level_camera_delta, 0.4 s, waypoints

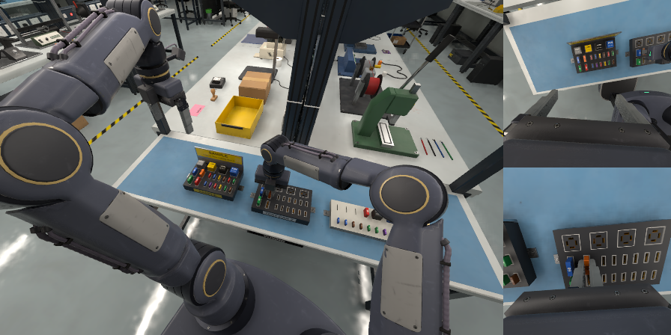R 70 600 394, 0 100 0, 96 0 -28, 8. L -218 313 438, 0 100 0, 85 0 -52, 110. Base. Camera 650, 0 76 65, 100 0 0

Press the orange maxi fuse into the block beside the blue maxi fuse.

R500500499500500500515 L500500501500500500500 B500500500
